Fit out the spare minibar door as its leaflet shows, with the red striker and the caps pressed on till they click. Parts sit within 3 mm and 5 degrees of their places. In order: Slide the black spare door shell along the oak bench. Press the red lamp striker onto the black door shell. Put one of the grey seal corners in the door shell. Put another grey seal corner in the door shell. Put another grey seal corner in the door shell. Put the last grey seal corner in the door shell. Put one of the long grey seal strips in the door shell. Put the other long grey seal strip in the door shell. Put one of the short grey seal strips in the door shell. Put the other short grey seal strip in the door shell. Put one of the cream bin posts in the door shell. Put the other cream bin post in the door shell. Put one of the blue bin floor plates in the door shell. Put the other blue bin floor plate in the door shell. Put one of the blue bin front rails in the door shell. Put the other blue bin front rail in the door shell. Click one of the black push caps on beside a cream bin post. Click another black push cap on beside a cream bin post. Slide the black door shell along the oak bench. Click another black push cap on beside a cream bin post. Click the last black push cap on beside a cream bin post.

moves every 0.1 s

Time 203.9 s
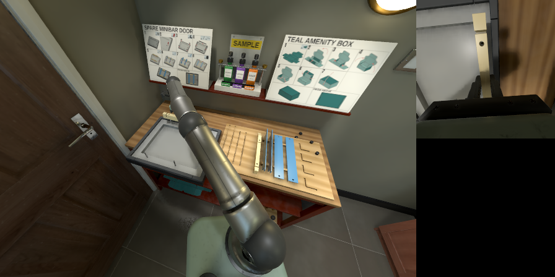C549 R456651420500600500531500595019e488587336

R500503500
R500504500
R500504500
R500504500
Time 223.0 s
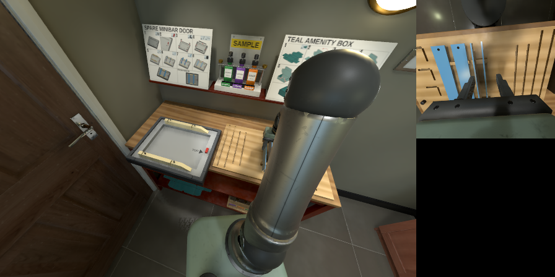C549 R578646354499600500405499531048e542530296

R502519499
R501512500
R500506500
hold
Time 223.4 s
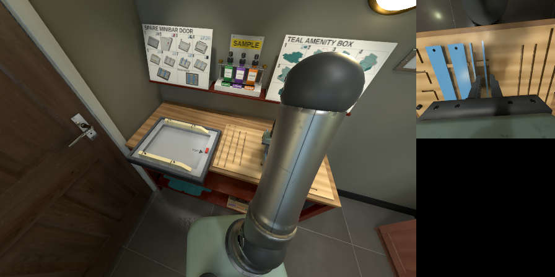C549 R578654354500600500405500531018e543532300

hold
hold
hold
R500511500
R500522500
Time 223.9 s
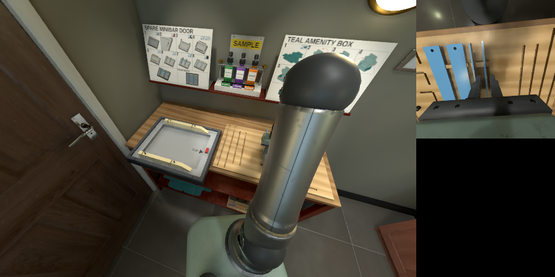C549 R578655354500600500405500531018e543532301

R500524500
R500520500
R500514500
R500509500500500500495
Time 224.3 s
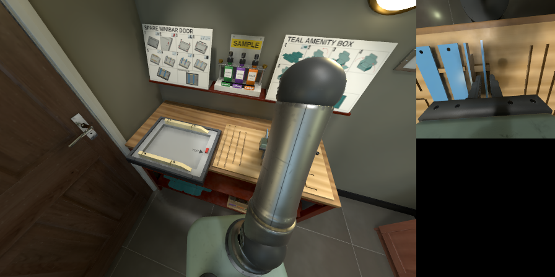C549 R578665354500600500405500531018e545536307

R500504500
R500501500500500500487
R500500500
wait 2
R500499500
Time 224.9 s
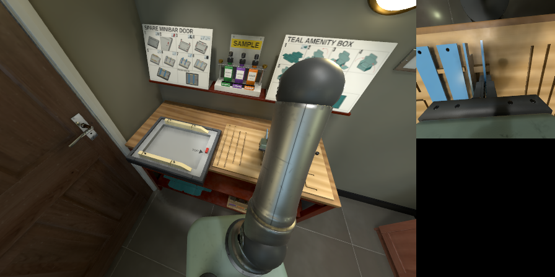C549 R578665354500600500405500531003e545536308

R500495500
R500489500
R500484500
R499481500
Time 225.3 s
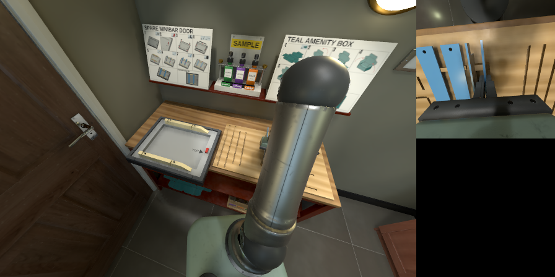C549 R578662354500600500405500531003e544534305

R495478501
R489475502
R473474504500500501500
R456476506500500502500
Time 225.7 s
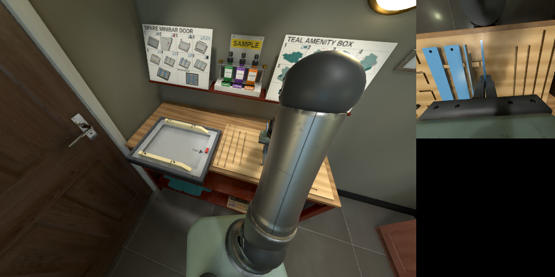C549 R572650355500600500405500531003e540530297

R445482507501500503500
R441488509501500503500
R439491509501500503500
R438494509501500503500
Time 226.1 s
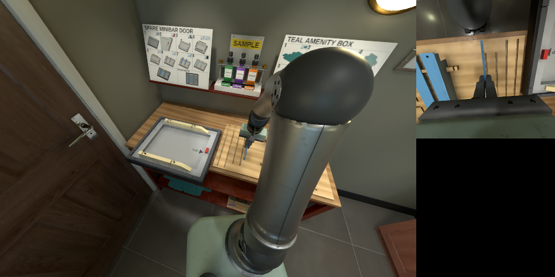C549 R546644359496600501405496531003e534527290

R439496509501500504500
R438497509501500504500
R438498508501500504500
R438499509502500504500
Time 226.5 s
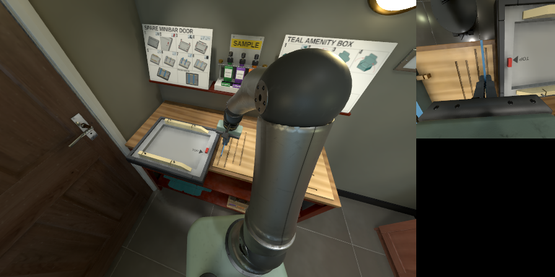C549 R519643362491600503405491531003e528528290

R439500510502500504500
R439500509502500504500
R438500508501500504500
R438499509501500504500
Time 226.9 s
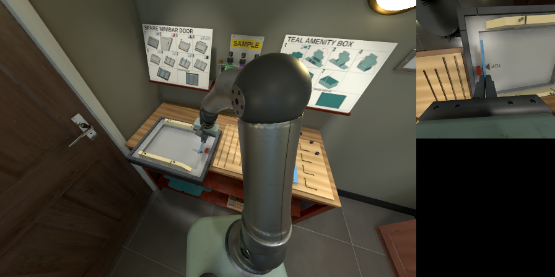C549 R491643366485599505406485531003e520530294

R438500509502500504500e476509510
R438500508502500504500e474511509
R438499509502500504500
R439499509501500504500
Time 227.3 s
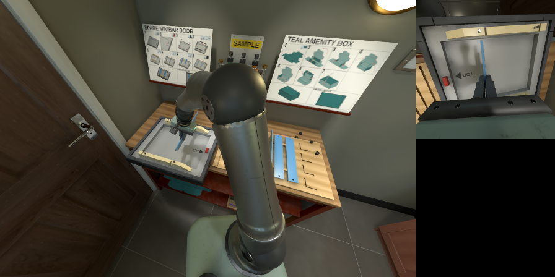C549 R463642370480598507407479530003e509535299

R439500509501500504500
R439500509502500504500
R439501509502500504500
R441503508
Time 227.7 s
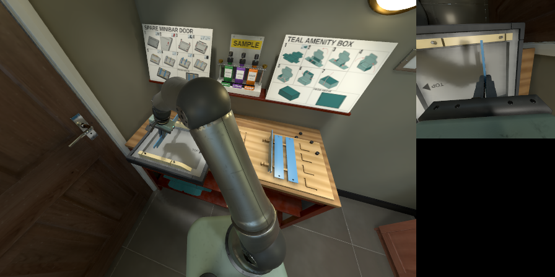C549 R436643374475596508408474530003e497544305

R448510508501500502500
R457517507501500503500
R472522505501500502500
R484524503
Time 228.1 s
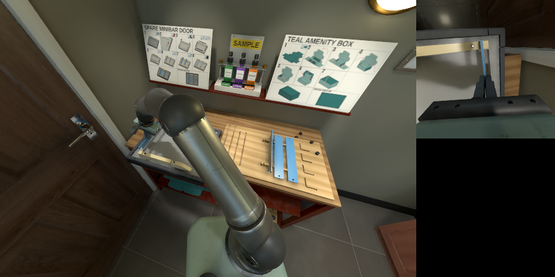C549 R417650377472596508409471530003e486554310

R493520502
R498514501
hold
R501501500
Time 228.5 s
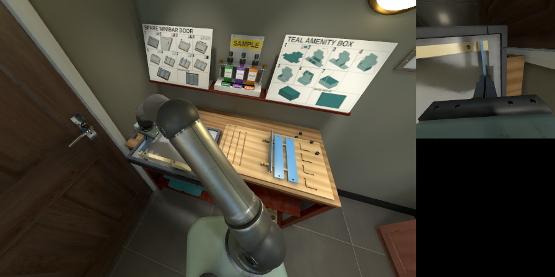C549 R415656377472596509409471530003e483558311

hold
R500500500
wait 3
R503502499
R505505498
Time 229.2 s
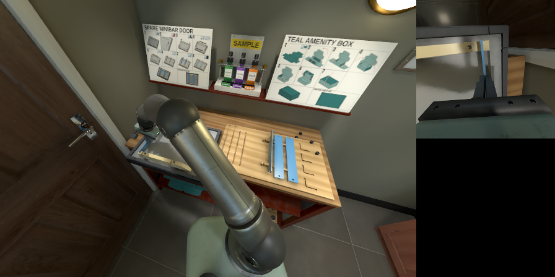C549 R416657377472596509409471530003e483558311

R504505498
R502505499
R501504500
R500504500
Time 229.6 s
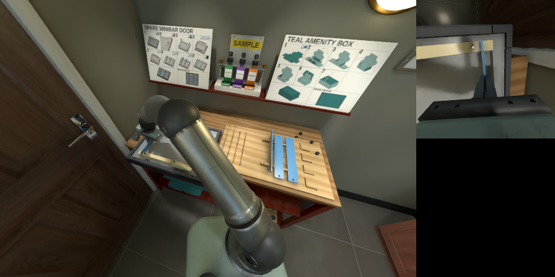C549 R416659377472596509409471530003e484558312

R500503500
R501502500500500501500
R502502500500501501500
R502503499500502499500
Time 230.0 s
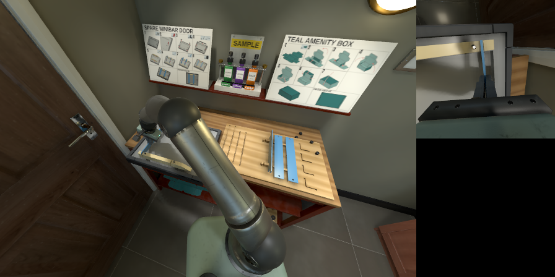C549 R417660377472595510410470530003e484557312

R501502499499501496500
R500501500497501492500
R500502501496500489500
R499503500495499487500
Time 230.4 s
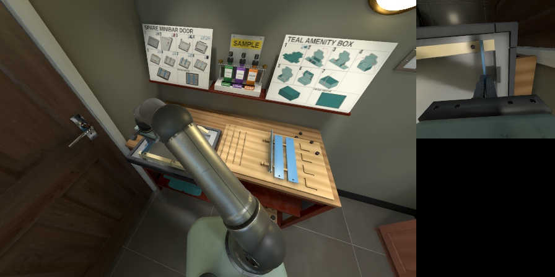C549 R417660377485599505406484531003e479562311

R500503500495500486500
R500504500496500487500
R500502500498500492500
hold
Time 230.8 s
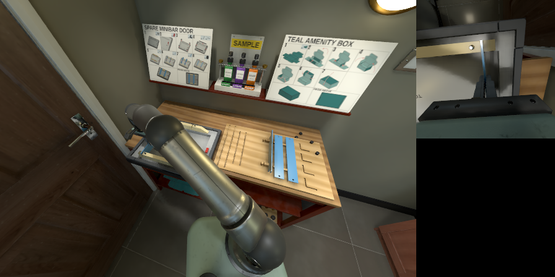C549 R417662377500600500405500532003e473571313

R500500500
hold
hold
R500503500
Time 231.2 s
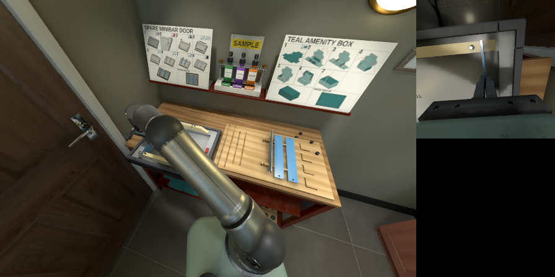C549 R417662377500600500405500532003e472571313

R499506500
R500507500
R500505500500500500513
hold
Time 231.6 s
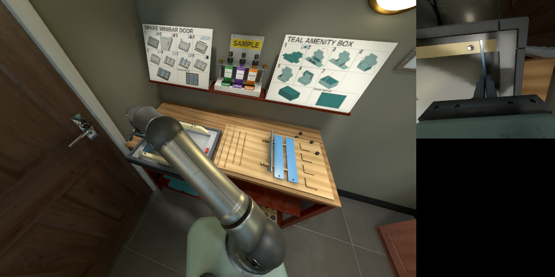C549 R417664377500600500405500532003e472572313

R500501500
hold
hold
hold
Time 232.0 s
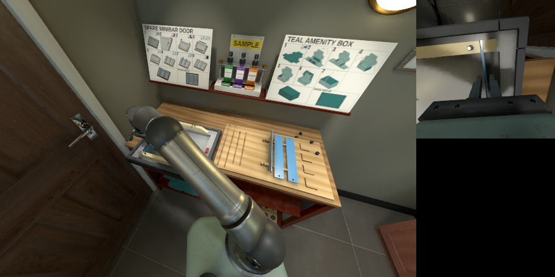C549 R417665377500600500405500532016e472572313

R500498500
R500488500
R504478499
R522478497
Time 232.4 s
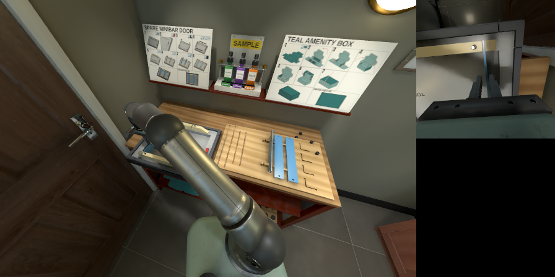C549 R417660376500600500405500532016e473570312

R542484495
R554489493
R559493491
R562496491
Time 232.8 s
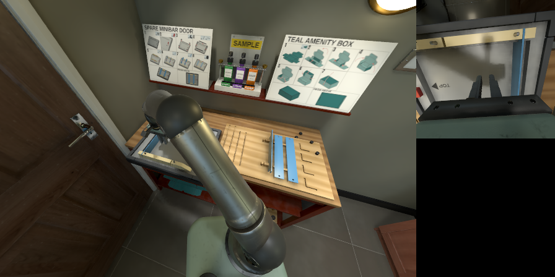C549 R439654373500600500405500532016e485553308

R562497491500500500503
R562498491e528475489
R562499491
R562500491
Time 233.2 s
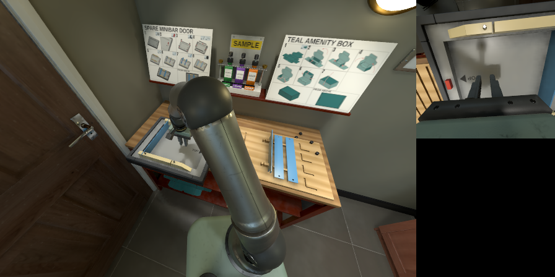C549 R471654369499600500405499532019e499541303

R561500491
R561500491
R562500492
R562500492500499499500
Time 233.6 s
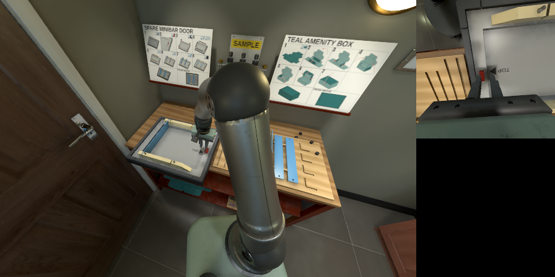C549 R498654365499600500405499532019e512535300

R562500491
R561499491
R562499491
R562500491
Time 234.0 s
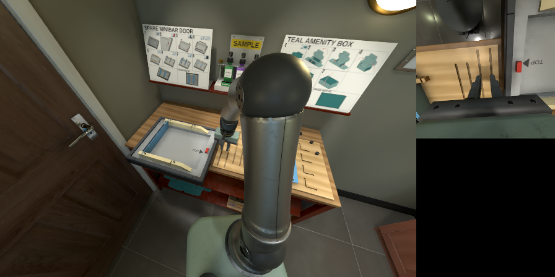C549 R523654361500600501405500531019e523531297

R561500491
R561500492
R562500491
R561500491
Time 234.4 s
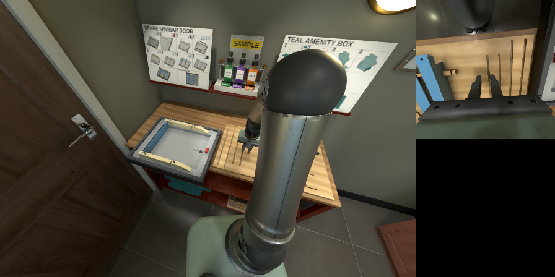C549 R554654357500600501405499531019e533530296

R560500491
R555500492
R548500494
R540500495
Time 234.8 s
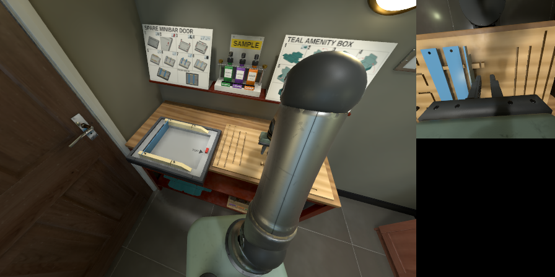C549 R575653354500600501405499531019e542531298

R532501495
R523500496
R514500498
R506500500
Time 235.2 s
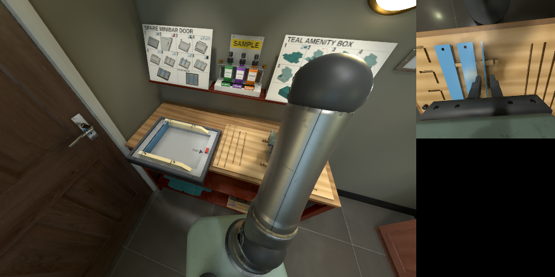C549 R586654352500600500405500531019e546532300

R502500500
hold
hold
hold
R500511500
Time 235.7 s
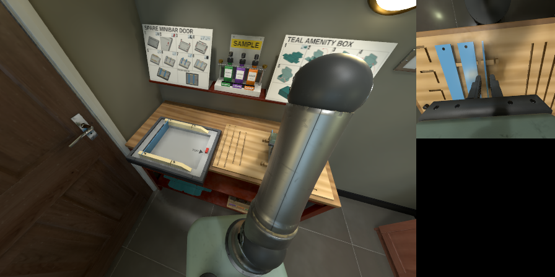C549 R586654352500600501405500531019e546532300

R500522500
R500524500e502510518
R500520500e502509515
R500514500
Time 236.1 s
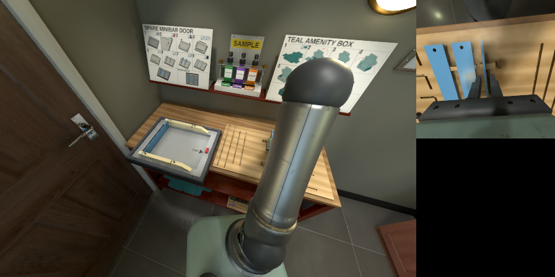C549 R586664352500600500405500531019e548536307

R501509500500500500494
R500504500
hold
hold
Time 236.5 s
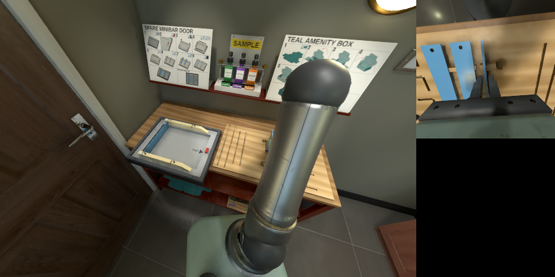C549 R586665352500600500405500531013e548537309

R500500500500500500487
hold
hold
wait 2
R500495500
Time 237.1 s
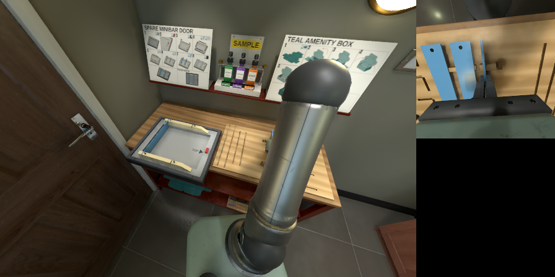C549 R586665352500600500405500531003e548537308

R500489499
R500484500
R499481501
R495477501
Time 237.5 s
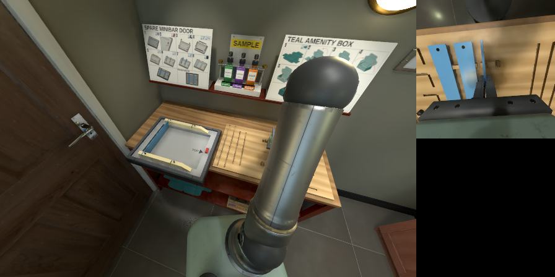C549 R586659352500600500405500531003e546534304

R487474501500500501500
R470474503
R454476504501500502500
R442481505501500503500
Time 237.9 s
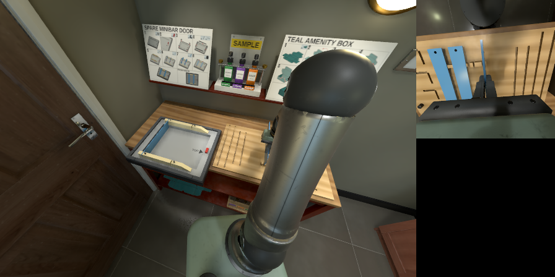C549 R573648353498600501405498531003e541529294

R438487505501500504500
R436492506501500505500
R436495506502500505500
R435496506502500505500
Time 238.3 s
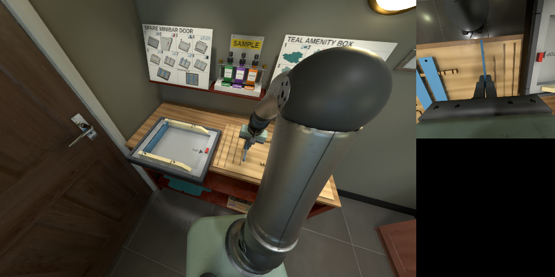C549 R545643356492600503405492531003e535526287

R435497505502500505500
R435499506502500506500
R435500506501500506500
R435500506501500505500
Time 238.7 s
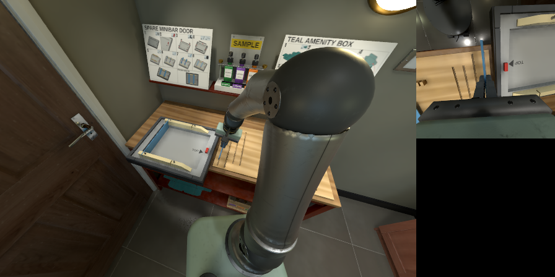C549 R519643358486599505406485531003e530526286

R435499506502500505500
R435499506502500505500
R435499507502500505500
R436501506502500505500
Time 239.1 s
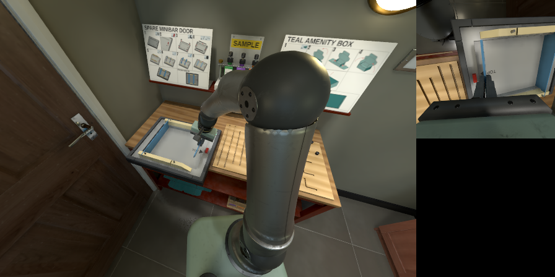C549 R486643361478597507408477531003e522529290

R437503506502500505500
R444509506
R453516505501500503500
R468522503e479513515
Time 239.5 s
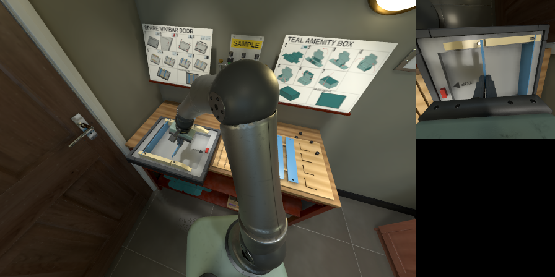C549 R461647363473596508409472530003e512533297

R482525502
R492521502
R498514501501500500500
R500507500
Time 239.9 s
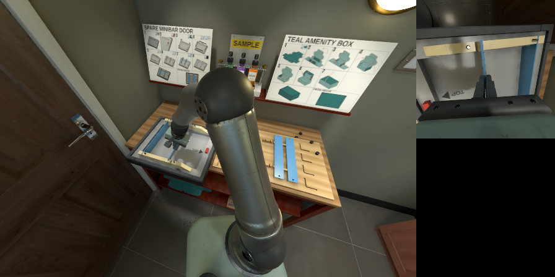C549 R456656364472596509409471530003e507538302

hold
hold
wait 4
R503502500
R506505499
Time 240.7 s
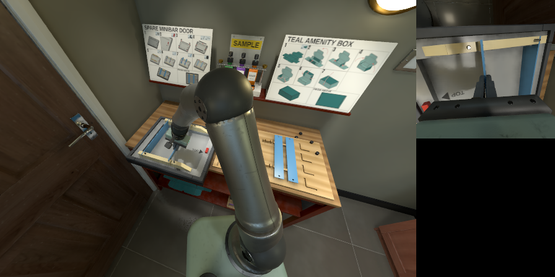C549 R457656364472596509409471530003e507538302

R505506499
R502505500
R501504500
R500504500
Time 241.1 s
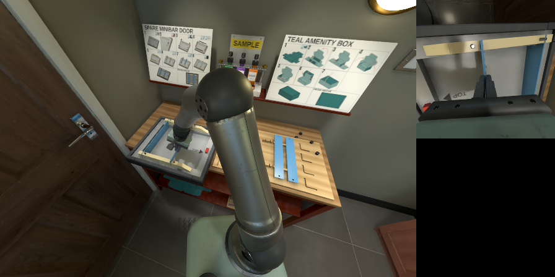C549 R458659363472596509409471530003e507538304

R500503499
R501502499
R501503499500501500500
R501502500500502500500
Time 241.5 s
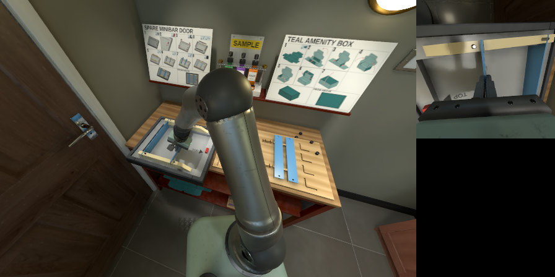C549 R458660363472596509409471530003e507538304

R502500500499501497500
R501501500497501493500
R500502500496500489500
R499503500495500486500
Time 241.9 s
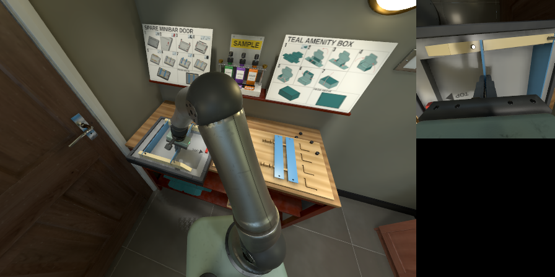C549 R458660363482598506407481531003e502540303

R499504500495500486500
R500504501497500487500
R501501501499500492500
R500500500
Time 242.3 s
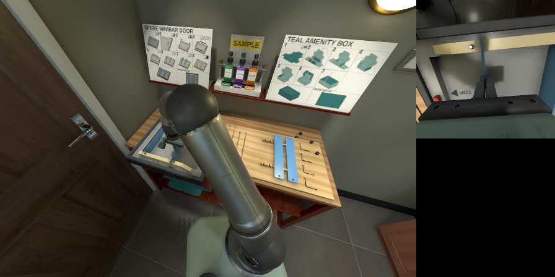C549 R459662363500600500405500532003e493545303

hold
R500500500500500500500
R500500500
R500503500
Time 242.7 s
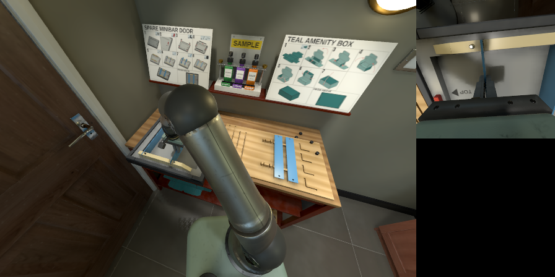C549 R458662363500600500405500532003e492545303

R499507500
R499507500
R500505500500500500513
hold
